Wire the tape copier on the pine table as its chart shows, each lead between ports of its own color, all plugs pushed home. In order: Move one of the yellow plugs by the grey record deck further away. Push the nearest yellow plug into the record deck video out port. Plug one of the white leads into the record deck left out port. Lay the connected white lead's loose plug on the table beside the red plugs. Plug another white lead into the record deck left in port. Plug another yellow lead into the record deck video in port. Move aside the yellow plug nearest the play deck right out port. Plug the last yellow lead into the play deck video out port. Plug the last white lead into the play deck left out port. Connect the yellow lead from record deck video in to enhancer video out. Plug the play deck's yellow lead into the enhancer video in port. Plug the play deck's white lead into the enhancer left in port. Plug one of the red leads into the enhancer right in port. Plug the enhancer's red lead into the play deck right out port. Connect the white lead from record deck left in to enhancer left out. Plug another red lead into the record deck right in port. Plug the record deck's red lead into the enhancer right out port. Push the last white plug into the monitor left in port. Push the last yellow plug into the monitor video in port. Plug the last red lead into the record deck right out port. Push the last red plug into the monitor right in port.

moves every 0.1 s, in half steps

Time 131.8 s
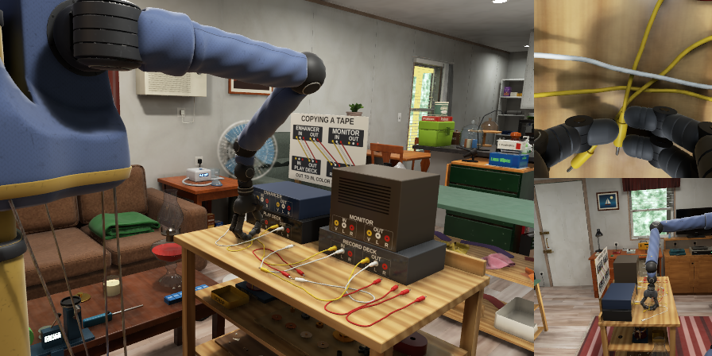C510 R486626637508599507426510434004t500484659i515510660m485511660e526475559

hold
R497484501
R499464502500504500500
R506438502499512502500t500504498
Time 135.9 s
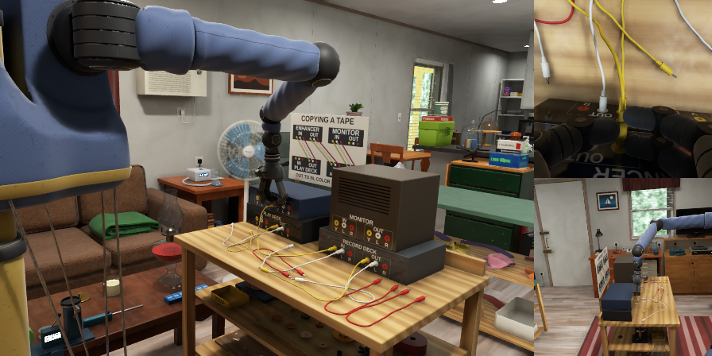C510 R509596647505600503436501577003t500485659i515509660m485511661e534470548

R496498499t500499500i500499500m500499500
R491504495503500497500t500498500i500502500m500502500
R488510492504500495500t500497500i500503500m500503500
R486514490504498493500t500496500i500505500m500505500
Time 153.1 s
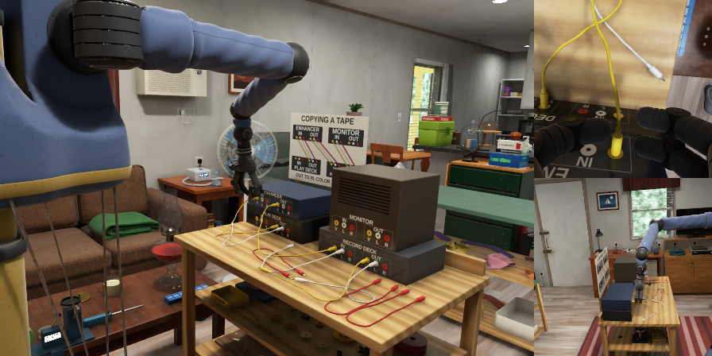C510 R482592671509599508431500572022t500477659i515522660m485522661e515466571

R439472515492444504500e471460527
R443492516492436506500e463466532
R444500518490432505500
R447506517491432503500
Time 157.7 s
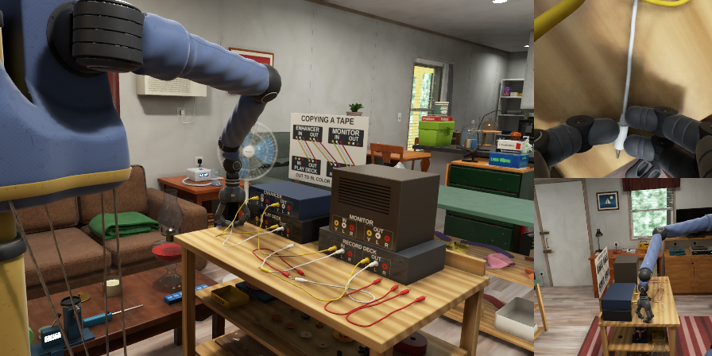C510 R467627674500600500400500495004t500485659i515511660m485512660e496482586

R496486501
R493468502501504503500
R479448506502514507500
R465432510502524513500t500504498i500497499
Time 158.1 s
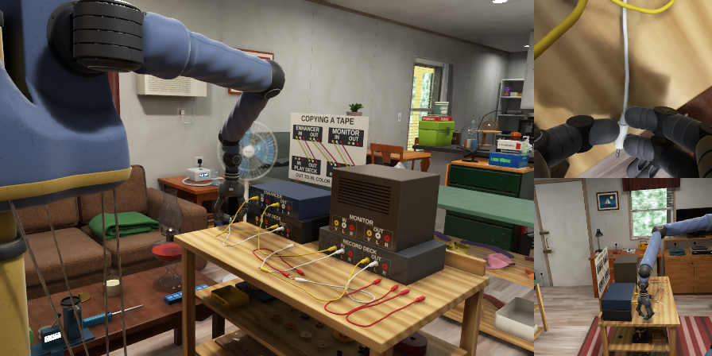C510 R465620674498600501400498499003t500485659i515511660m485511660e498479584

R465416512503534518500t500505497m500496498e531470480
R474406511504542522500e546470466
R496402501506546523500t500506497i500496498m500495498e567474447
R520408489507546523500e583476427
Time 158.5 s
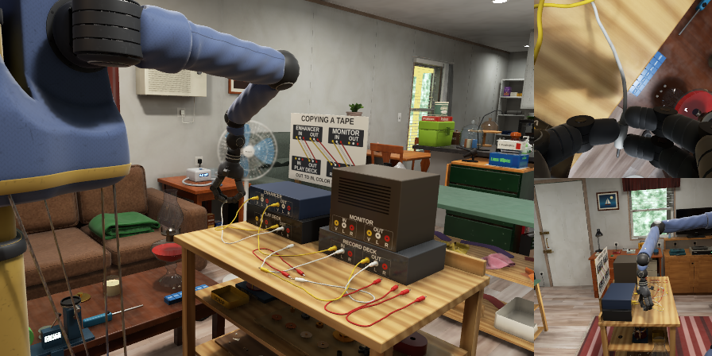C510 R460600676485599507405484528003t500485659i515511660m485511660e509472576

R550428474510548522500t500507496i500495497m500494497e595464410
R573452460512548523500e599456397
R584474453514546521500
R586490451515542519500t500508495i500494496m500493496e593516376
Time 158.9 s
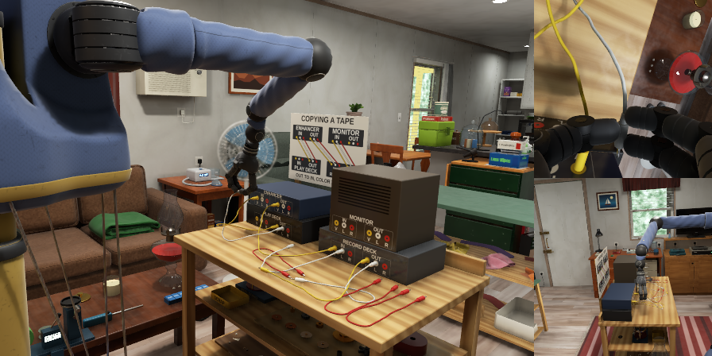C510 R474588670476594522424467556003t500486659i515511660m485512660e530466555

R578518457510534516500e569534398
R565534472507524513500e543540428
R541540490501512509500e519538466
R524532505498502508500e501522498
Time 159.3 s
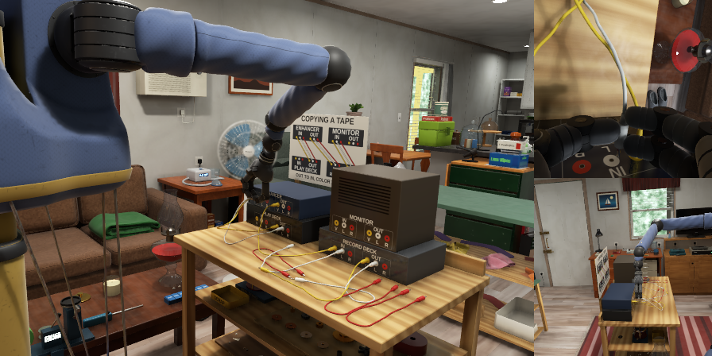C510 R488593664472591532439458567003t500486659i515511660m485512660e540473539

R506526506e493516510
hold
R500496500
hold
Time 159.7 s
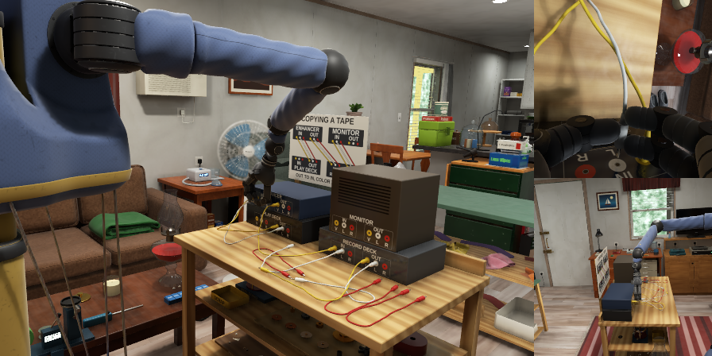C510 R489597664470591530439458567003t500486659i515511660m485512660e539475540

hold
hold
hold
hold
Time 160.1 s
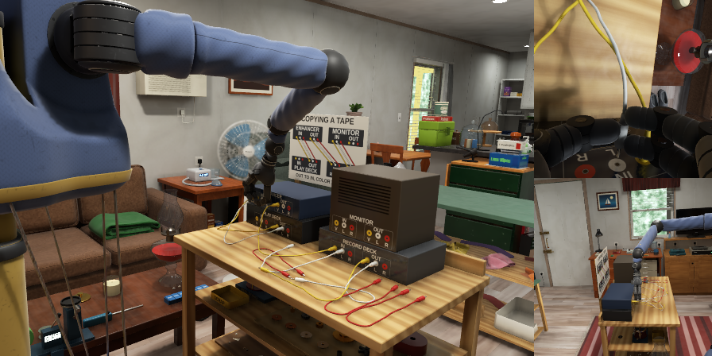C510 R489597665470591530439458567003t500486659i515511660m485512660e539475540

hold
R497500501
R499498502503502497500
R501498503
R505498504501502496500
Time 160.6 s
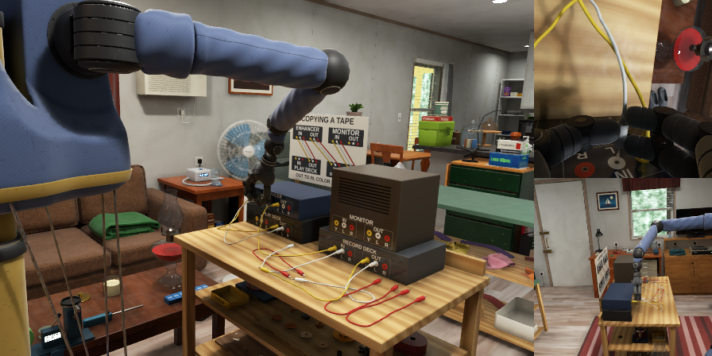C510 R489596665472591532439457567003t500486659i515511660m485512660e539475540

R506500508
R505500506503502497500
R503500503507504492500
R505498504507506490500
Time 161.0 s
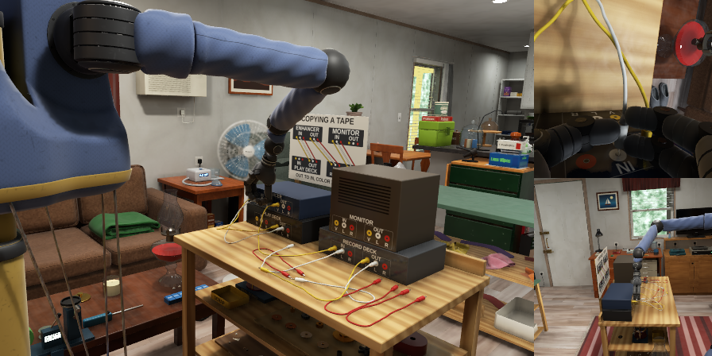C510 R491596666475591534439458567003t500486659i515511660m485511660e539475539

R506498506506504494500
R506498508503502497500
R503498505
hold
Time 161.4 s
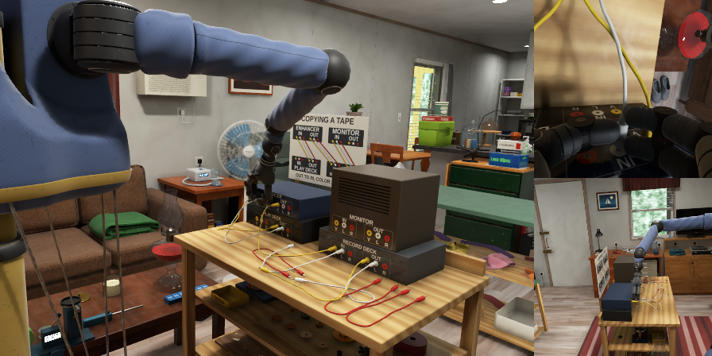C510 R492596667479591537439458568003t500486659i515510660m485511660e540475539

hold
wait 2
R497498501t500507496i500495498m500494497
R494498498t500503499i500498499m500498499
R490502497503502497500t500499500i500501500m500501500
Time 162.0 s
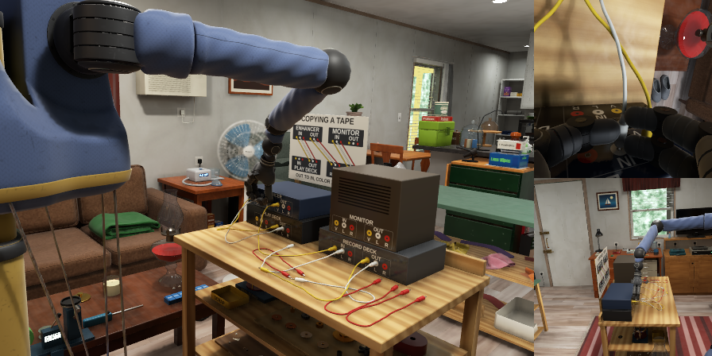C510 R492596667479591537439458568003t500486659i515510660m485511660e540475538

R487508496504504495500t500498500i500502500m500502500
R485512495504506495500t500496500i500504500m500504500
R487512496504506495500t500496500i500505500m500504500
R490508497t500497500i500503500m500503500
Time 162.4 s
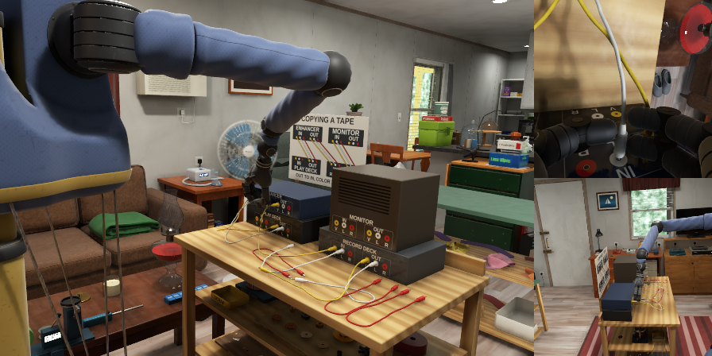C510 R490598666483590540440458569009t500482659i515513660m485515660e540477538

Rt500499500i500502500m500502500
hold
Rt500506499i500496500m500496500
Rt500507499m500495500
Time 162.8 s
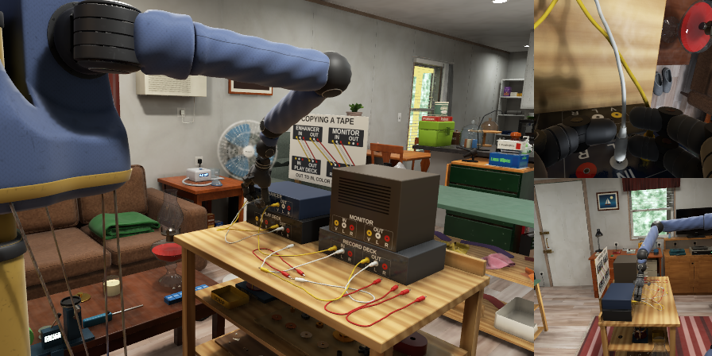C510 R490598666484590540441459569008t500484659i515514660m485515660e540477538

Ri500495501m500495500
Rt500499500i500495500m500500499
Ri500495500m500500499
Ri500494499
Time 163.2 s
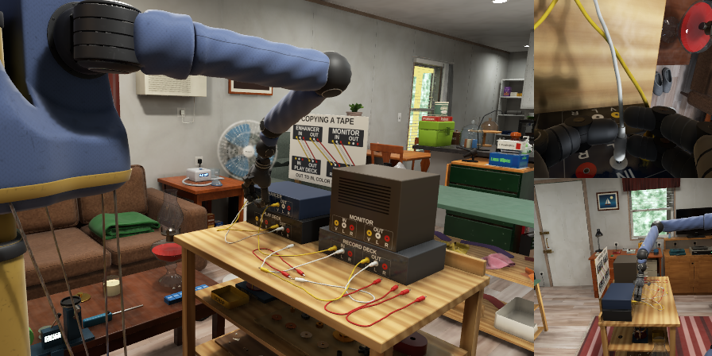C510 R490598666484590540441459569006t500483659i515509660m485514660e540477538

Ri500494500
Ri500494500
Rt500505498i500497498m500497499
R498502499t500509496i500496496m500494497
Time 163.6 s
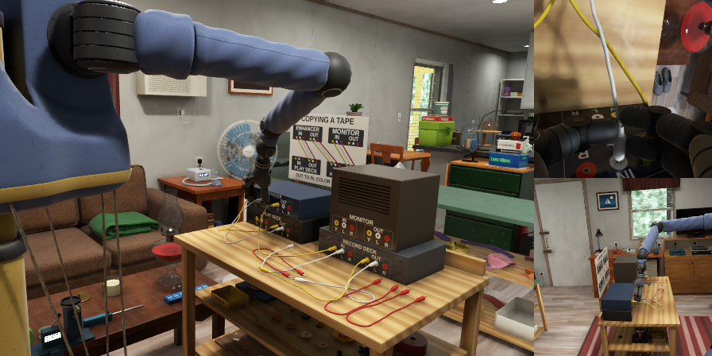C510 R490598666484590540441459569003t500484659i515506661m485513660e540477538

Rt500511494i500493495m500492496
Rt500511494i500492495m500491496
R497500501t500507496i500495497m500494497
Rt500506497i500497498m500495498
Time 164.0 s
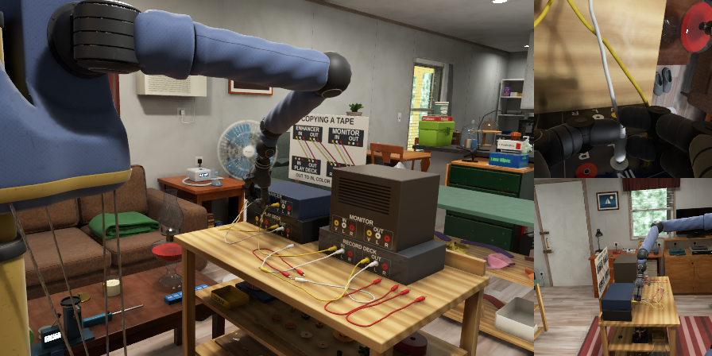C510 R490598666484590540441459569001t500486658i515505660m485513659e540477538

R499500502
R505498506t500507496i500495497m500494497
R510496509t500509496i500494497m500493497
R513496512t500510495i500493496m500492496e496492505
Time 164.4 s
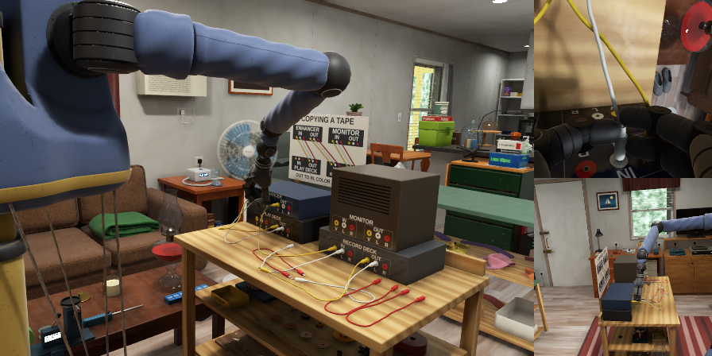C510 R490598667484590540441459569000t500486658i515505660m485513660e540477538

R517498514t500511494i500492496m500491496e496492507
R513498512t500512493i500491495m500489495e498494506
Rt500513492i500490494e499498502
hold
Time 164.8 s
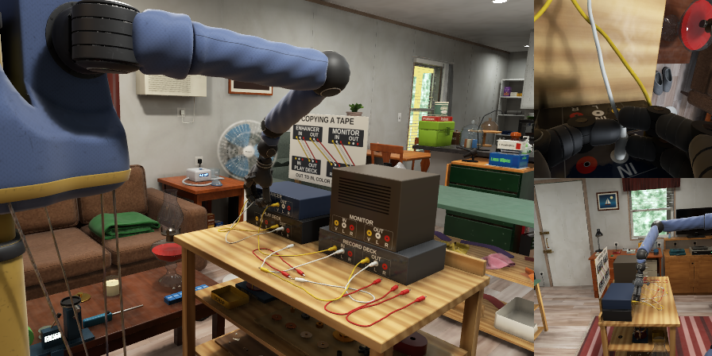C510 R491598667484590540441459569000t500486658i515504659m485513660e540477538

Ri500491495
hold
R508498509
R501498504
R496498499
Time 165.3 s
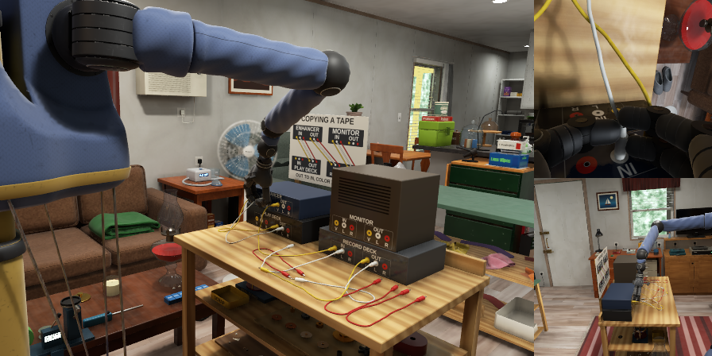C510 R491598667485590541441459569000t500487658i515504659m485513660e540477538

R494500498t500507495i500497497m500493496
Rt500498499i500509500m500502499
Rt500491500i500516501m500508500
R496498499500500500500t500491501i500515501m500509501
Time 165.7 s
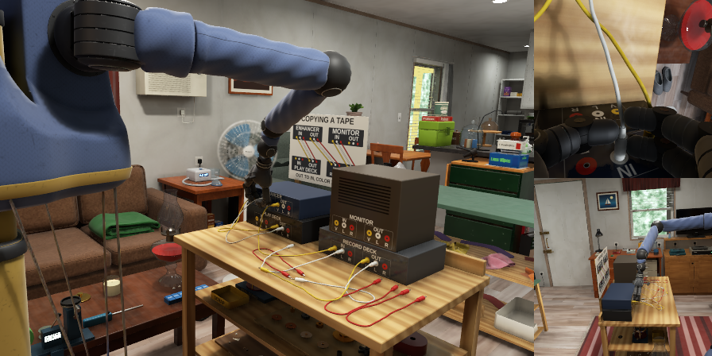C510 R491598667484590541441459569008t500483658i515512659m485515659e540476538

Rt500492501i500511501m500507501
Rt500497500i500504500m500503500
hold
Rt500501500
hold
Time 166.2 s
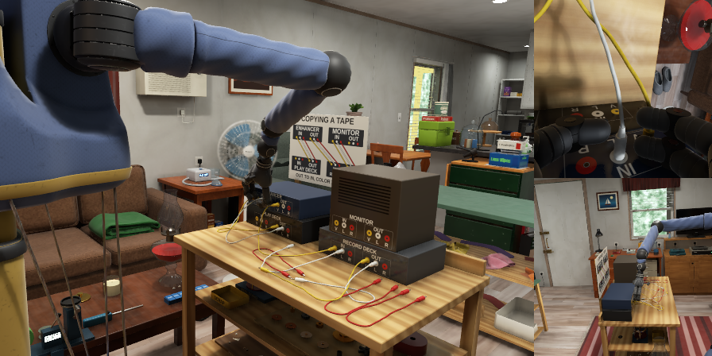C510 R491598667484590541441458569023t500477658i515522660m485522660e540476538

R495498496
R493486483
R495472467
R513464445e527468454
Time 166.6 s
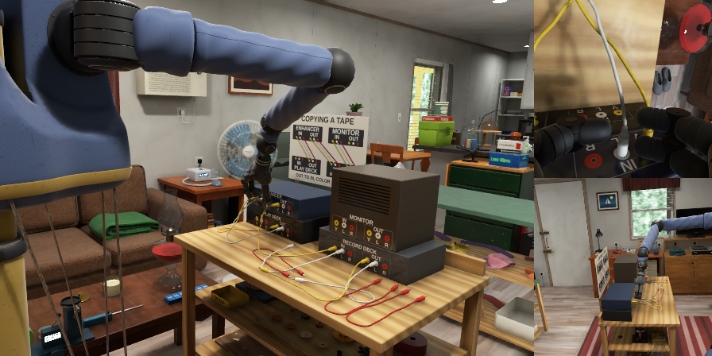C510 R491594662484590541441458569022t500477658i515522660m485522660e542475535

R533466428498498499500e532464437
R551474417494498498500m500499500
R559480418494498498500
R559496416492496498500e529478427
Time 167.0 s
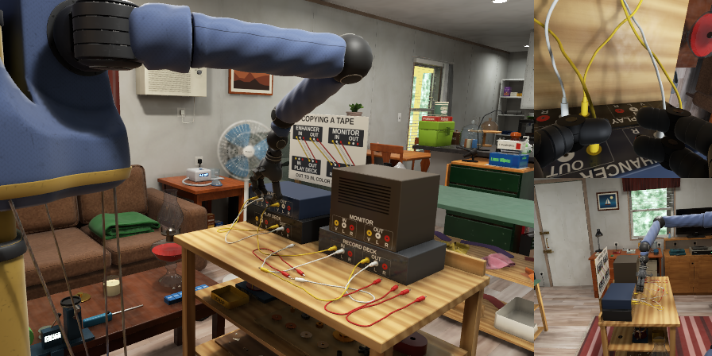C510 R502589645485591538439461569022t500477658i515522660m485521660e549469519

R563496417490496497500e523472434
R563496419490496497500e519474437
R563498419490496497500e518478436
R563498417489496495500e514476440
